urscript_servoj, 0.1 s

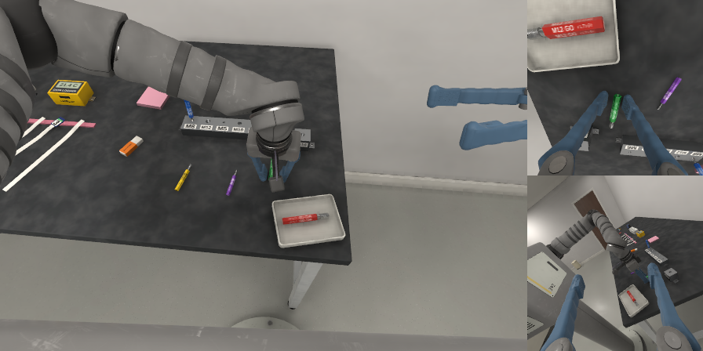R joints 14 38 23 119 -96 115 -57, 387 -248 295, 9 98 -19, 92 -15 -35, 124. L joints 98 13 -116 106 -121 77 -112, 469 -8 16, 17 -2 -99, 10 100 0, 29. Camera 91 2 565, 56 2 -83, 3 -100 0
servoj([0.2465, 0.6632, 0.4099, 2.0733, -1.6723, 2.0158, -0.9900]) # right
rq_move(0) # right
servoj([1.7051, 0.2339, -2.0163, 1.8550, -2.1188, 1.3352, -1.9488]) # left
rq_move(195) # left

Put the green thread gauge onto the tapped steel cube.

servoj([1.6998, 0.2329, -2.0197, 1.8531, -2.1236, 1.3314, -1.9457]) # left
rq_move(209) # left
